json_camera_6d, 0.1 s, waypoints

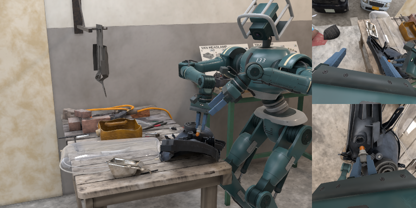R 204 105 1579, -11 97 20, -88 -19 44, 17. L 217 16 1330, -70 67 26, 12 -24 96, 102. Base. Camera 694, -2 -97 -26
{"right": {"position": [0.204, 0.105, 1.579], "rotation": [-0.470, 0.125, -0.874, -0.876, -0.189, 0.444], "gripper": 0.017}, "left": {"position": [0.217, 0.016, 1.330], "rotation": [-0.704, -0.705, -0.087, 0.123, -0.242, 0.963], "gripper": 0.102}, "base": [0.000, 0.000, 0.000]}

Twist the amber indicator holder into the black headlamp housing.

{"right": {"position": [0.204, 0.106, 1.578], "rotation": [-0.470, 0.126, -0.873, -0.876, -0.188, 0.445], "gripper": 0.000}, "left": {"position": [0.217, 0.016, 1.330], "rotation": [-0.704, -0.705, -0.087, 0.123, -0.242, 0.963], "gripper": 0.102}, "base": [0.000, 0.000, 0.000]}
